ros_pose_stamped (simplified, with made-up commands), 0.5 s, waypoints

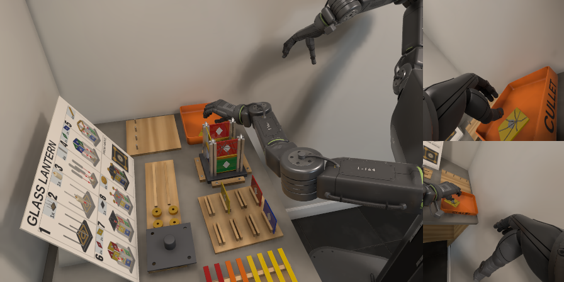R 400 -309 251, 0 0 -100, 95 -32 0, 81, tips 13 -10 103, 18 89 104, 3 90 105, -11 90 102, -24 88 86. L 655 -172 69, 56 -22 -80, -75 27 -60, 22, tips 13 -23 104, 18 -56 105, 4 -57 105, -11 -57 102, -24 -59 92. Base. Camera 450 692 695, 19 -75 -64, -97 -23 -1
right_pose: {position: {x: 0.4001, y: -0.3087, z: 0.2505}, orientation: {x: -0.813, y: -0.582, z: -0.001, w: 0.002}}
right_gripper: {position: 0.0806}
right_thumb: {thumb_x: 0.0126, thumb_y: -0.0104, thumb_z: 0.1033}
right_index: {index_x: 0.0177, index_y: 0.0890, index_z: 0.1043}
right_middle: {middle_x: 0.0033, middle_y: 0.0896, middle_z: 0.1053}
right_ring: {ring_x: -0.0105, ring_y: 0.0899, ring_z: 0.1022}
right_little: {little_x: -0.0237, little_y: 0.0878, little_z: 0.0858}
left_pose: {position: {x: 0.6553, y: -0.1717, z: 0.0689}, orientation: {x: -0.542, y: 0.778, z: -0.263, w: 0.179}}
left_gripper: {position: 0.0216}
left_thumb: {thumb_x: 0.0126, thumb_y: -0.0226, thumb_z: 0.1040}
left_index: {index_x: 0.0178, index_y: -0.0564, index_z: 0.1047}
left_middle: {middle_x: 0.0037, middle_y: -0.0572, middle_z: 0.1048}
left_ring: {ring_x: -0.0107, ring_y: -0.0575, ring_z: 0.1019}
left_little: {little_x: -0.0237, little_y: -0.0593, little_z: 0.0921}
base: {forward: 0.0000, left: 0.0000, turn_left: 0.000}

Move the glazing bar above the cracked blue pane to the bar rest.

right_pose: {position: {x: 0.4000, y: -0.3089, z: 0.2505}, orientation: {x: -0.813, y: -0.582, z: -0.002, w: 0.002}}
left_pose: {position: {x: 0.6247, y: -0.1282, z: 0.1613}, orientation: {x: -0.734, y: 0.657, z: -0.146, w: 0.097}}
left_gripper: {position: 0.0217}
left_thumb: {thumb_x: 0.0127, thumb_y: -0.0223, thumb_z: 0.1043}
left_index: {index_x: 0.0178, index_y: -0.0567, index_z: 0.1050}
left_middle: {middle_x: 0.0026, middle_y: -0.0569, middle_z: 0.1051}
left_ring: {ring_x: -0.0108, ring_y: -0.0573, ring_z: 0.1019}
left_little: {little_x: -0.0236, little_y: -0.0594, little_z: 0.0921}
base: {forward: 0.0001, left: 0.0001, turn_left: 0.001}
